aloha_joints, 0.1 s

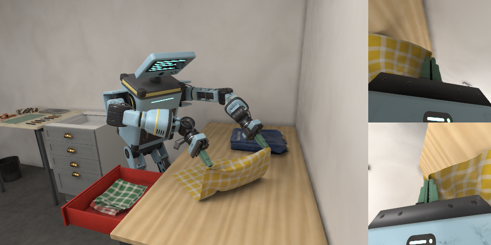R joints 119 30 -107 86 39 -63 -2, 718 -200 1011, 80 -16 -57, -56 11 -82, 2. L joints 113 21 -100 64 51 -40 -34, 783 121 1010, 80 -15 -57, 56 -11 82, 2. Torso joints 442. Base. Camera 1297 -821 1448, -73 63 -29, 66 75 -5
[1.968, 0.359, -1.738, 1.126, 0.884, -0.700, -0.588, 0.02, 2.073, 0.523, -1.875, 1.506, 0.682, -1.093, -0.039, 0.02, 0.442, 0.000, 0.000, 0.000]

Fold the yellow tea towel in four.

[1.981, 0.385, -1.737, 1.185, 0.904, -0.744, -0.589, 0.00, 2.083, 0.540, -1.869, 1.554, 0.709, -1.127, -0.045, 0.00, 0.442, 0.000, 0.000, 0.000]
